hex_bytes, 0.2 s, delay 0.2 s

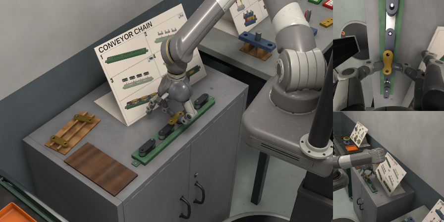R 34 1150 1242, 0 100 0, -78 0 63, 16, tips 0 -23 159, 30 95 177, 0 16 161, -30 95 176. Base. Camera 1210, 0 67 74, 100 0 0

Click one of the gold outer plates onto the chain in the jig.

8007FB8047F77FD7FFFDD800800800800800800800800800800800800800800800
